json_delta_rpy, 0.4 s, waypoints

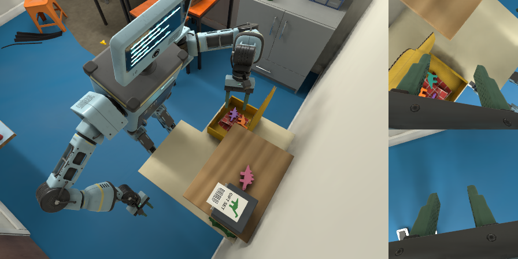R 306 -416 682, 43 0 -90, -1 -100 -1, 40. L 452 126 1164, 20 -41 -89, -89 -46 1, 62. Base. Camera 639 -373 1936, -30 35 -89, 80 59 -3

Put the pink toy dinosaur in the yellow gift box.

{"right": {"position": {"x": 0.0, "y": -0.2, "z": -0.2}, "rotation": {"roll": 0.5, "pitch": -0.1, "yaw": 0.0}}, "left": {"position": {"x": 84.1, "y": -98.8, "z": 32.3}, "rotation": {"roll": -3.2, "pitch": -1.9, "yaw": -3.3}, "grip": 0.60}, "base": {"forward": 0.1, "left": 0.0, "turn_left": 0.0}}
